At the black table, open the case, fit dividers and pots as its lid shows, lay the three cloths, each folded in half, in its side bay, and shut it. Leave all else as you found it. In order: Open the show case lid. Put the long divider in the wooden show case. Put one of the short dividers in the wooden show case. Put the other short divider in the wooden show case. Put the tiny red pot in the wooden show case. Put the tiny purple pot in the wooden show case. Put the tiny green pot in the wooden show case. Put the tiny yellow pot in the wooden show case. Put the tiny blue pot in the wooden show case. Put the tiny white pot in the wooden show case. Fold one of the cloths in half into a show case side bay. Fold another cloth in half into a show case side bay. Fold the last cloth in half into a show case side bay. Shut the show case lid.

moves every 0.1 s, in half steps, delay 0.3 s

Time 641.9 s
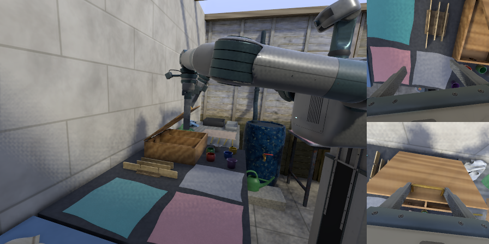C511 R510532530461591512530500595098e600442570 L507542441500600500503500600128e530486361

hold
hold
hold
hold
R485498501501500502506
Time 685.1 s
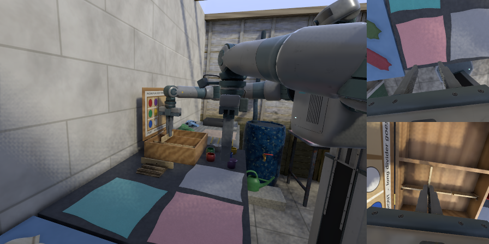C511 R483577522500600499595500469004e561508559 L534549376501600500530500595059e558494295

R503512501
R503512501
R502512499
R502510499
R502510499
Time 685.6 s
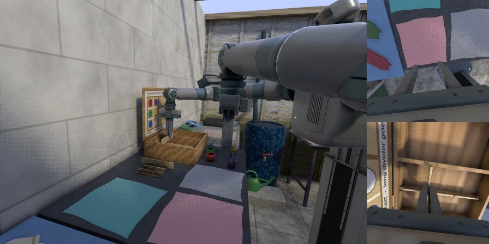C511 R484580522500600500595500469004e561509558 L534549376501600500530500595059e558494295

R502510499
R504512498
R504512498
R504512500
R503512501
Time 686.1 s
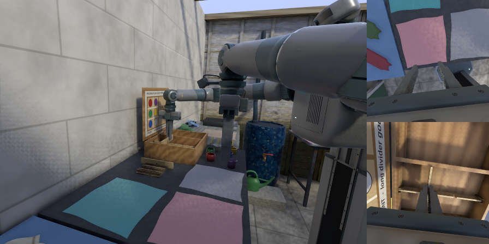C511 R483582522500600499595500469004e561511558 L534549376501600500530500595059e558494295

R502512499
R502512499
R502512499
R502510499
R502510499
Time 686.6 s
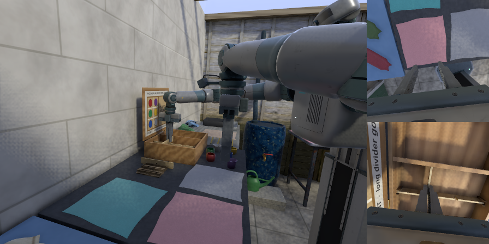C511 R484585522500600499595500469004e561512558 L534549376501600500530500595059e558494295

R502512499
R502512499
R503512501
R503510501
R502510499
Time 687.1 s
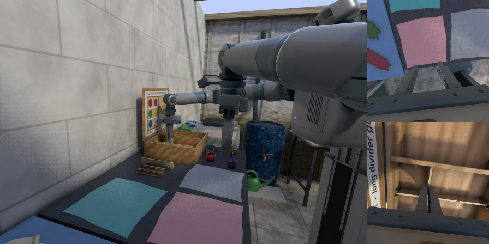C511 R484588522500600499595500469004e561514558 L534549376501600500530500595059e558494295

R502506499
R502508499
hold
hold
R502504499500500500522
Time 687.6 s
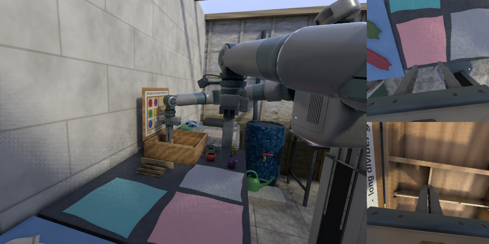C511 R484590522500600500595500469004e561515557 L535549376500600500530500595059e558494295

R502500499
hold
hold
hold
hold
hold
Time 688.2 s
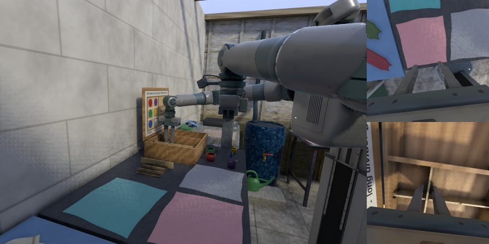C511 R483591522500600500595500469026e561515557 L534549376501600500530500595059e558494295

hold
R504478500500498500500
R506454499498496501500
R505426497498494501500
R506412494500492500500
R502418483500484500500
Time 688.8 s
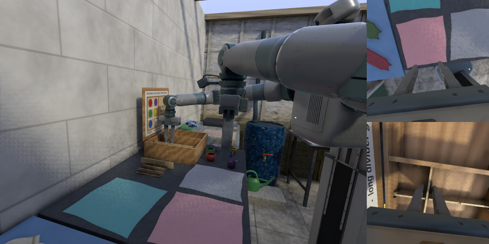C511 R484590522500600500595500470026e561514557 L534549376501600500530500595059e558494295

R502436470500472500500
R499458457500462500500
R496474450500456500500
R494484447500454500500
R494488444500454500500
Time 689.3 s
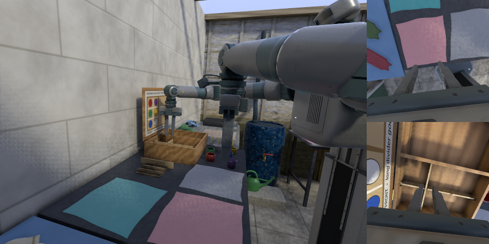C511 R484575519499600499598500479026e561508558 L534549376500600500530500595059e558494295

R494490442500452500500
R493490440500452500500
R489492442500452500500
R489494442500452500500
R487496443500452500500
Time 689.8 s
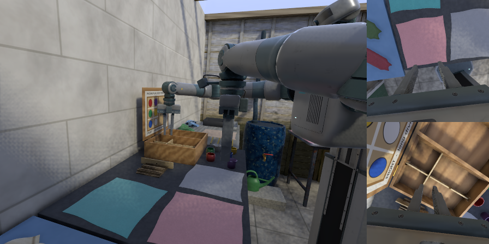C511 R483571510500600499600500508026e556506553 L534549376501600500530500595059e558494295

R486496444501452502500
R483498443501452502500
R481500444501454502500
R478504443500454500500
R477506444500452500500
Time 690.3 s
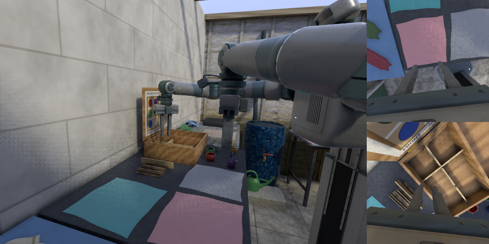C511 R480570496500600500589500546026e550505545 L534549376501600500530500595059e558494295

R475508445500452500500
R473508446499452503500
R473508446499452503500
R474512448501454502500
R477524453500456500500
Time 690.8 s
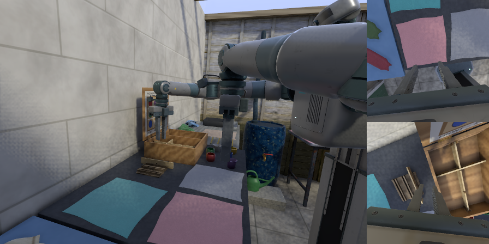C511 R474571485500600500568500573026e544505534 L534549376500600500530500595059e558494295

R480540459500462500500
R485566472500472500500
R491588484501480502500
R495596496499488503500
R500590500499492503500
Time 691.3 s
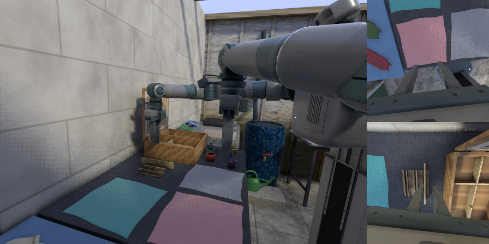C511 R469576474500600500541500591026e540507522 L534549376500600500530500595059e558494295

R499574503499494503500
R501556502
R503534501500498500500
hold
hold
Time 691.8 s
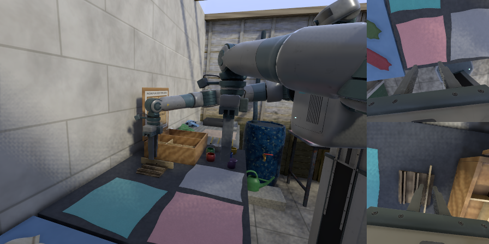C511 R467594472500600500531500595026e539516517 L534549376500600500530500595059e558494295

hold
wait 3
R504498503
hold
hold
hold
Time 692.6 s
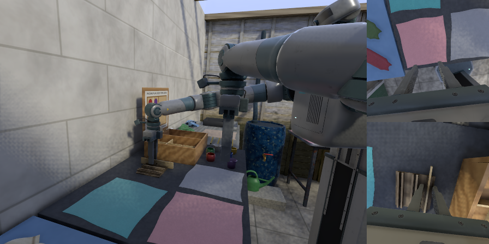C511 R467598472500600500530500595026e540519516 L534549376501600500530500595059e558494295

R503498501500500500474
hold
hold
hold
hold
hold
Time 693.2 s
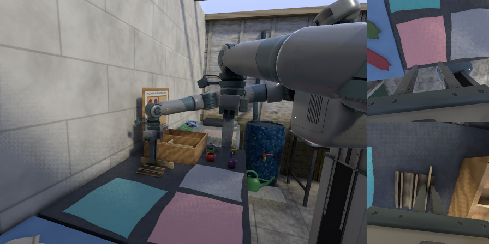C511 R467598472500600500530500595005e540519516 L534549376501600500530500595059e558494295

R501480502
R501460502
R503436501
R505422502
R512412505500504500500
R519408510500508500500
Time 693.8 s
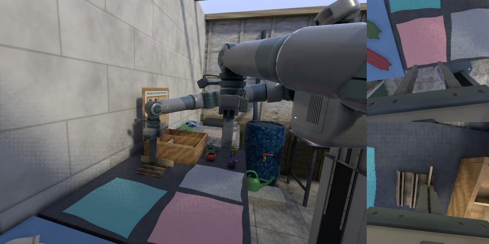C511 R467595472500600500530500595004e540517517 L534549376501600500530500595059e558494295

R531410515500516500500
R543416520500526500500
R548434531499534498500
R547452536499538498500
R543472538499542498500
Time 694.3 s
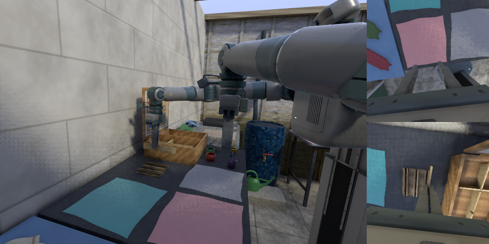C511 R470577474499600500536500593004e540508522 L534549376501600500530500595059e558494295

R539482538499544498500
R538490541499546498500
R537494543499546498500
R537496543500546500500
R538498545500546500500
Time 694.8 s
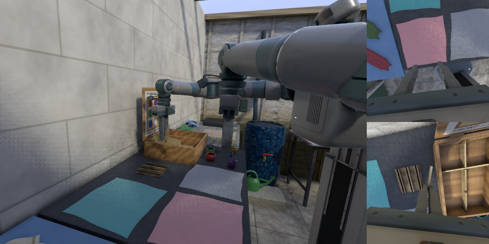C511 R478569480499600500558501581004e545504534 L534549376501600500530500595059e558494295

R538498545500546500500
R538498545499546498500
R538498545499546498500
R538498545499546498500e530494543
R538498545500548500500e533498544
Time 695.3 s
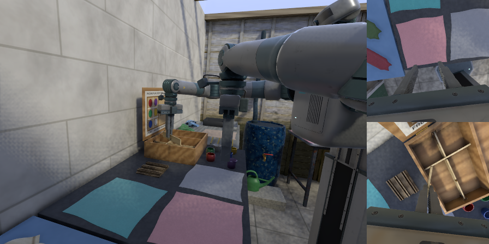C511 R486569490499600500584501554004e551505545 L534549376501600500530500595059e558494295

R538496545500548500500e531498540
R538498545500546500500
R538498545499546498500
R538498545499546498500
R538498545499546498500
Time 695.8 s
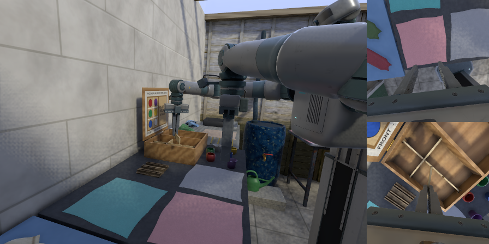C511 R494569500499600500597501522004e558504555 L534549376501600500530500595059e558494295

R536498544500546500500
R535500543502544499500
R530510538502538499500
R526522531500530500500
R520532523500522500500
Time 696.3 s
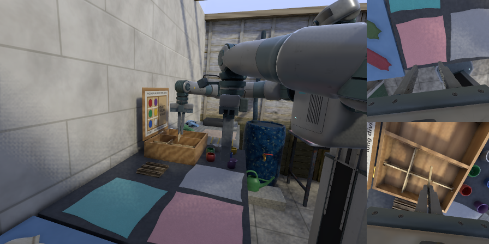C511 R501569509500600499599500489004e566505564 L534549376501600500530500595059e558494295

R513532516
R507522510500506500500
hold
hold
hold
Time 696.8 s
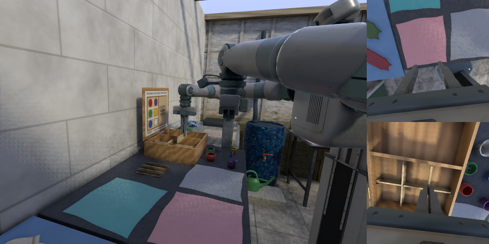C511 R506574515500600500596500471004e571507569 L534549376501600500530500595059e558494295

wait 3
R503498496
hold
hold
R502498499
hold
hold
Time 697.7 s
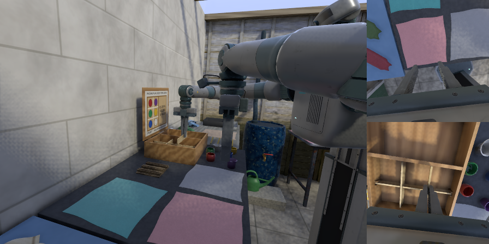C511 R506575515500600500595500470004e572508569 L534549376501600500530500595059e558494295

R502500499
R502502499
R501504497500502500500
R502506499
R502508499
R502510499
R502512499
R502512499
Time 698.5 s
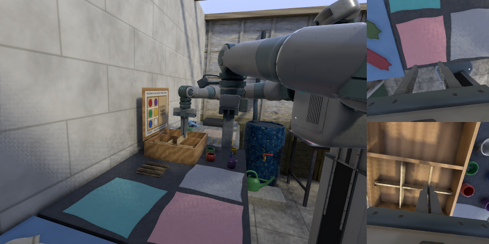C511 R506576515500600500595500469004e572508569 L534549376501600500530500595059e558494295

R502512499
R503512501
R504512500
R503512501
R502512499
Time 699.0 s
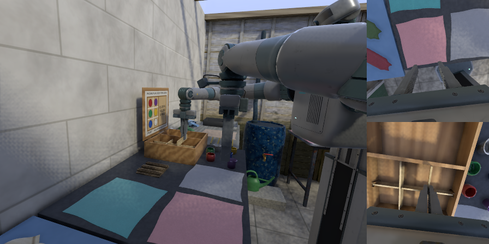C511 R506579515500600500595500469004e572509569 L534549376501600500530500595059e558494295

R502512499
R502512499
R502512499
R502512499
R502512499
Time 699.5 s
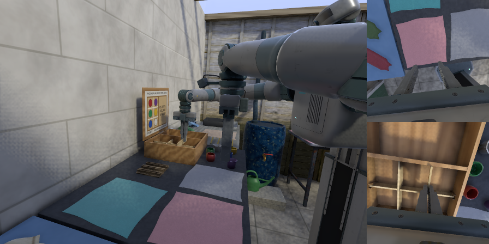C511 R506581515500600500595500469004e572511569 L534549376501600500530500595059e558494295

R503512501
R503512501
R502512499
R502510499
R502510499
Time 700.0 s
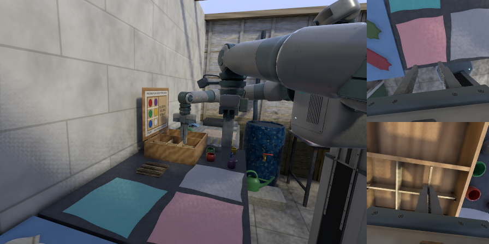C511 R506584515500600500595500469004e572512568 L534549376501600500530500595059e558494295

R502510499
R502512499
R502512499
R502512499
R502510499
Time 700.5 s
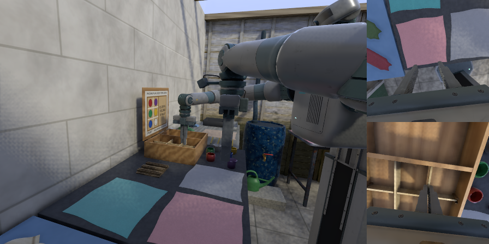C511 R506587515500600500595500469004e572514568 L534549376501600500530500595059e558494295

R502508499
R502506499
R503508501
hold
hold
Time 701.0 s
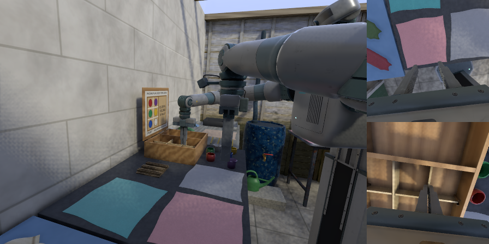C511 R506590515500600500595500469004e572515568 L534549376500600500530500595059e558494295

R503504501498500501526
R503500501
hold
hold
hold
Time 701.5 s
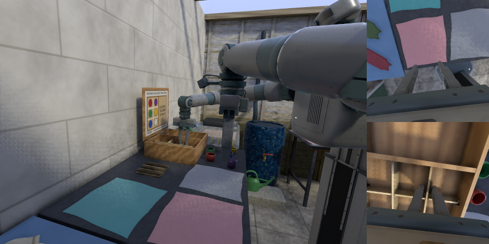C511 R506591515500600500595500469030e572515568 L534549376501600500530500595059e558494295

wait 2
R502496499 L502498499
R502488499e493486495 L502490499e498492501
R502474499e493472495 L502476499e498478501
R502456499e493458495 L502456499e498462501
R502442499e495450496 L503442501e497450504
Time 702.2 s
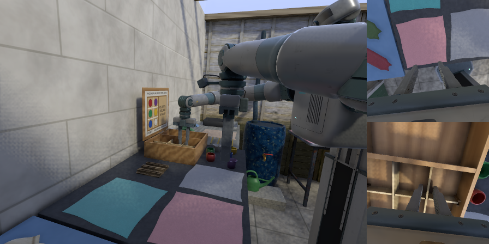C511 R506590515500600499595500469030e572515568 L534549376501600500530500595059e558494295

R502434499e495444496 L503434501e497444504
R502436499e495442496 L503436501e497442504
R503440501e495444496 L502440499e498444501
R503440501e495444496 L502442499e498444501
R502440499e495444496 L502442499e498444501
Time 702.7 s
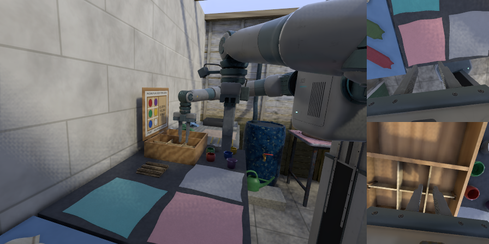C511 R506583515500600499595500469030e572506568 L534542376500600500530500595059e558486295

R502442499e494444494 L504444498e498446501
R502452499e494448494 L504452498e498450501
R502468499e494464494 L504468498e498466501
L503484501
hold
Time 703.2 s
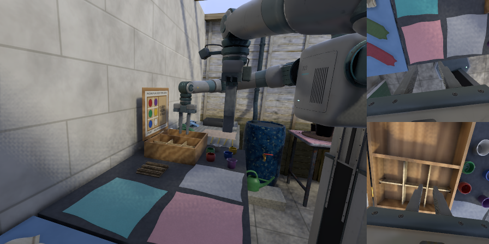C511 R506569515500600499595500469030e572494568 L534528376501600500530500595059e558473295

hold
hold
hold
R504496500502498499503
R511498496503492501500
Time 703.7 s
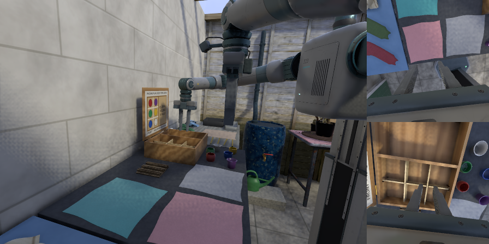C511 R505565515500600499595500469030e572489568 L534524376501600500530500595059e558469295

R519500492503482501503
R528502489504472503500
R534504488504464503504
R540504485505460504500
R543506483506456503504
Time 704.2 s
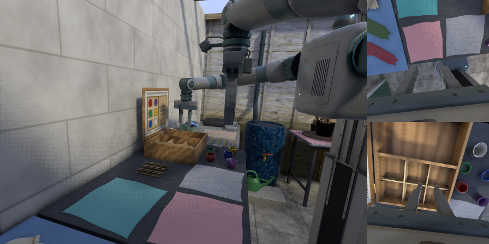C511 R507565514499600500596501473036e572489568 L534524376501600500530500595059e558469295

R545506482506456503500
R545506482506454503504
R545504482506454503500
R544504481505454502504
R544504481505454502500
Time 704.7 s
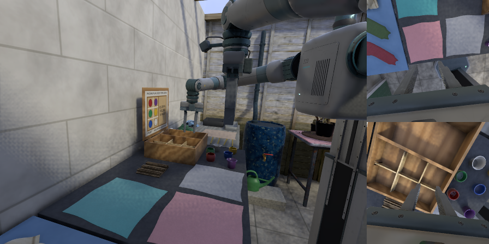C511 R514567511496600504600504502044e575489570 L534524376501600500530500595059e558469295

R542504482505454502504
R543506483506454503500
R545506482506456503505
R545506482506456503500
R544504481506454503504
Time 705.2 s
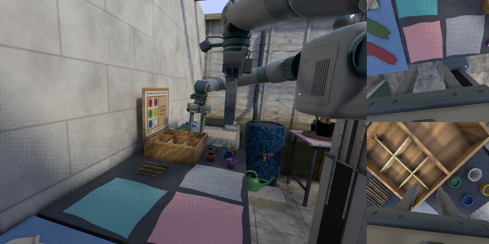C511 R523568507493600506593505535057e577490572 L534524376501600500530500595059e558469295

R544504481505454502500e503494505
R544506481505454502504
R541506482506454503500
R539508483506454503504
R537512484506454503500
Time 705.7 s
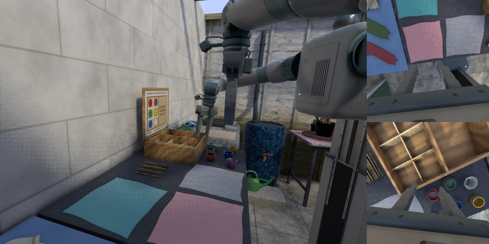C511 R532569504488599507576505564066e579490573 L534524376501600500530500595059e558469295

R534518486505456502500
R534538486505460502500
R534562486505464502500
R528584489505470502500
R519596492505474502500
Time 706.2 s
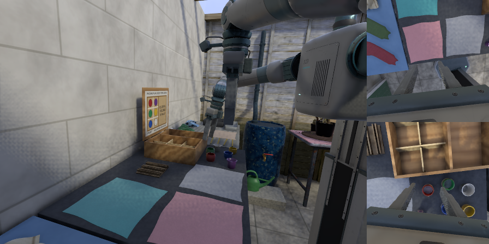C511 R540572500483598507551503586074e580490574 L534524376501600500530500595059e558469295

R511596496
R506588499501492502500
R504572500e500532488
R503554501
R503532501
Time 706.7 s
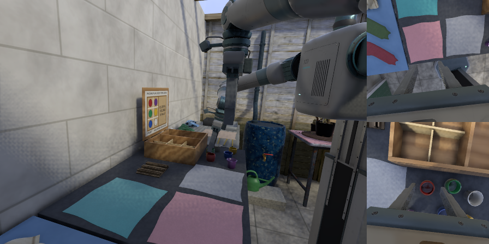C511 R544587498481598507532500595074e580499572 L534524376500600500530500595059e558469295

R503516501
R502504499
hold
hold
hold
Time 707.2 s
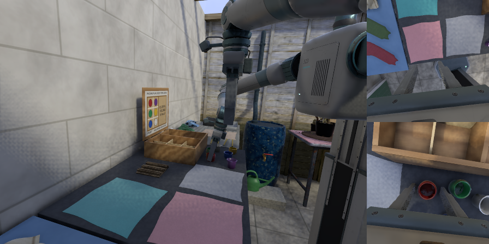C511 R545600499480598506530500595074e581504570 L534524376501600500530500595059e558469295

R502498499500500500496
hold
R502498499500500500496
hold
R500498500500500500496
hold
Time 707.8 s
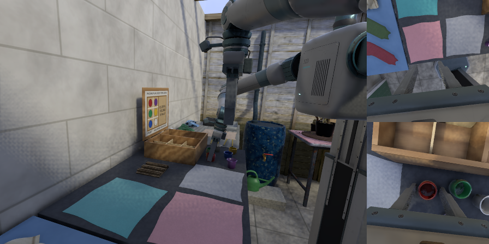C511 R545600498480598506530500595070e581505570 L534524376501600500530500595059e558469295

R503498501500500500496
hold
R503498501500500500496
hold
R502498499501500502496
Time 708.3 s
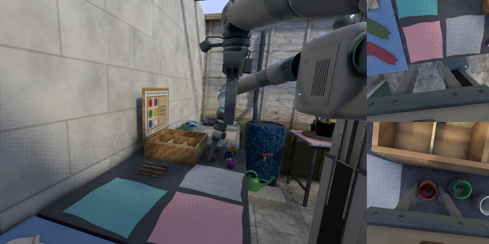C511 R545600498481598506530500595057e581505570 L534524376501600500530500595059e558469295

hold
R502498499500500500496
hold
R502498499500500500496
hold
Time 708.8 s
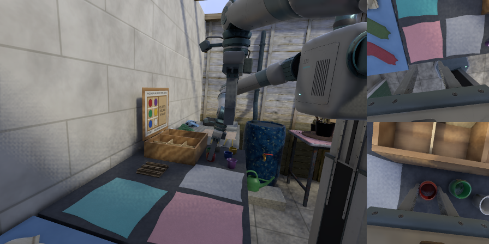C511 R545600498480598507530500595049e581505570 L534524376501600500530500595059e558469295

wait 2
R502478499
R500454500
R500426500
R501408502
R500394500
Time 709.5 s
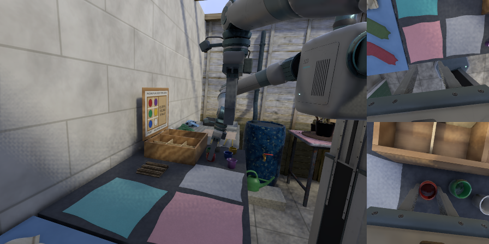C511 R545600498480598507530500595048e581504570 L534524376501600500530500595059e558469295

R498388501
R480396504
R455414506e483444502
R428444510
R404470511
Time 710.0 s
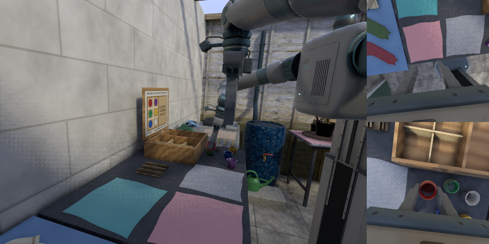C511 R544581499480598506530500595048e581495573 L534524376501600500530500595059e558469295

R391488514
R387496514
R386498516
R385496515
R386496516
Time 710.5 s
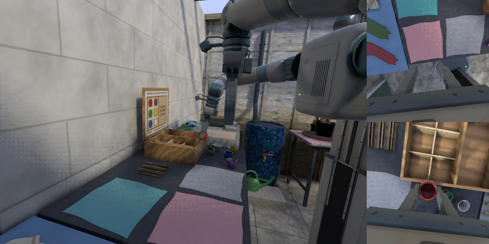C511 R531570500481598507530499595048e576487572 L534524376500600500530500595059e558469295

R386496516
R387498514e453496455
R385496515e451494452
R387496514
R386496516
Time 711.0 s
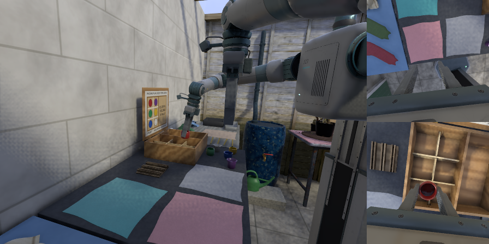C511 R505570504481598506530499595048e569487566 L534524376500600500530500595059e558469295

R388498515
R390504515
R409530513
R434558509
R463580507
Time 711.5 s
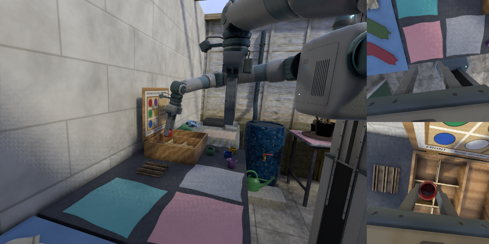C511 R482570507481598506530499595048e559486555 L534524376500600500530500595059e558469295

R484584504
R499574503
R503558501
R504534500
hold
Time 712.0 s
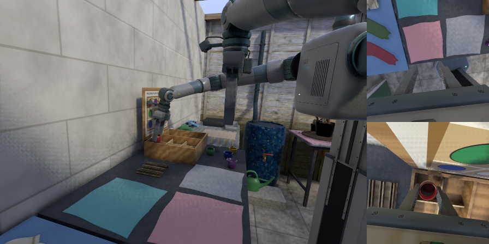C511 R466579509481598506530500595048e552493544 L534524376500600500530500595059e558469295

R503504501
hold
hold
hold
R502498499
